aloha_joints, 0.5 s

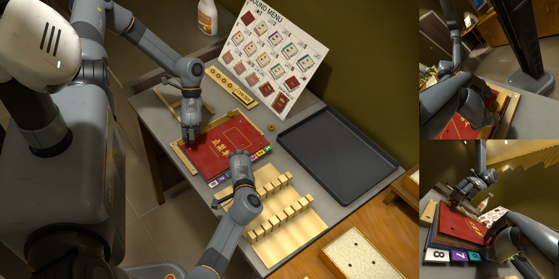R joints 29 4 -67 55 -37 26 59, 425 260 41, 7 64 -77, 8 76 64, 12, tips 16 33 124, 25 61 125, 6 61 124, -14 61 121. L joints -16 95 -35 98 -43 53 52, 290 387 65, 0 0 -100, 9 100 0, 36, tips 17 -20 123, 26 -72 125, 6 -72 125, -13 -40 66. Torso joints 799. Base. Camera 261 -396 1042, 8 61 -79, 99 -14 -1
[-0.278, 1.654, -0.619, 1.711, -0.745, 0.921, 0.910, 0.37, 0.017, -0.020, 0.123, 0.026, -0.072, 0.125, 0.006, -0.072, 0.125, -0.013, -0.040, 0.066, 0.500, 0.062, -1.171, 0.964, -0.639, 0.452, 1.022, 0.12, 0.016, 0.033, 0.124, 0.025, 0.061, 0.125, 0.006, 0.061, 0.124, -0.014, 0.061, 0.121, 0.799, 0.000, 0.000, 0.000]

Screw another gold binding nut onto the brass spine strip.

[-0.985, 1.685, -0.136, 1.972, -0.138, 0.318, 0.913, 0.37, 0.017, -0.020, 0.124, 0.026, -0.072, 0.124, 0.006, -0.072, 0.124, -0.013, -0.040, 0.066, 0.498, 0.054, -1.170, 0.955, -0.638, 0.453, 1.015, 0.12, 0.018, 0.034, 0.124, 0.025, 0.062, 0.125, 0.006, 0.060, 0.124, -0.013, 0.061, 0.121, 0.800, 0.000, 0.000, -0.002]
